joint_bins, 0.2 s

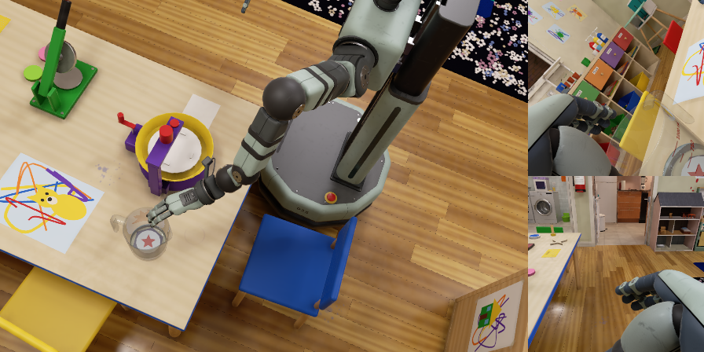R joints 127 10 17 133 -8 64 28, 482 -70 753, 39 65 -65, 89 -44 9, 81, tips 13 -10 103, 18 89 104, 3 90 105, -11 90 102. L joints 148 48 -55 108 -27 39 -24, 358 652 727, 28 28 -92, -64 -66 -39, 81, tips 12 10 103, 18 -89 104, 3 -90 106, -11 -90 103. Torso joints 540. Camera 121 1086 2059, 3 -43 -90, -92 -37 14

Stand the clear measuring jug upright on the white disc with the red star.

128 128 128 128 127 128 128 255 128 128 128 128 128 128 128 128 128 128 128 128 136 110 107 153 110 131 122 254 128 128 128 128 128 128 128 128 128 128 128 128 128
